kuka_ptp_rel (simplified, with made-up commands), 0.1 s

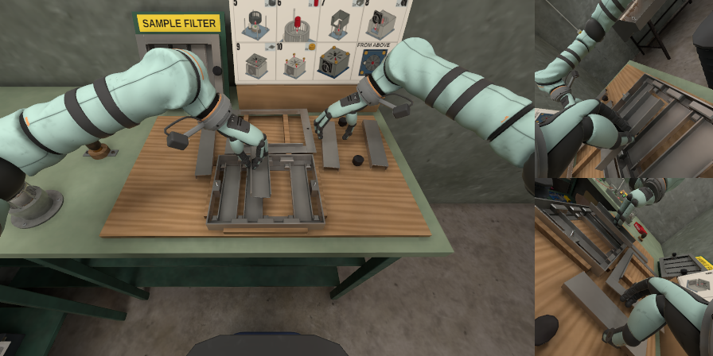R joints 84 54 -60 68 138 -84 -33, 617 -170 49, 0 0 -100, 11 99 0, 49, tips 13 9 104, 18 70 105, 3 70 105. L joints 83 51 -54 103 122 -79 0, 488 35 85, 1 0 -100, -3 100 0, 0, tips 13 -37 105, 17 -46 106, 3 -46 105. Torso joints 176. Base. Head 0 40. Camera 189 0 424, 61 0 -79, 0 -100 0

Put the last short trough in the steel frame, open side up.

R: GRIP(49.0)
L: PTP_REL {A1 0.33, A2 -1.39, A3 -0.58, A4 0.74, A5 -1.72, A6 0.92, A7 1.67}
